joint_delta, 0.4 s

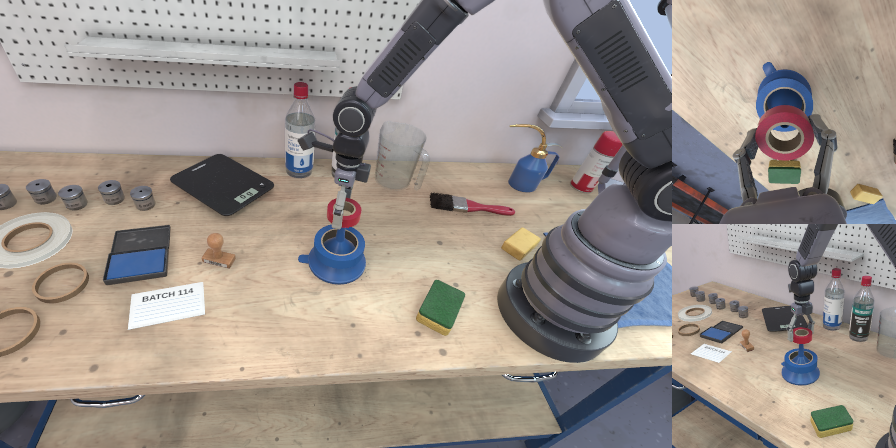R joints -12 45 104 0 30 0, 436 95 146, 0 0 -100, 21 -98 0, 62. Camera 251 580 590, 27 -68 -68, -89 -44 9

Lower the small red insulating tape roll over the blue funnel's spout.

R500561495501444499491
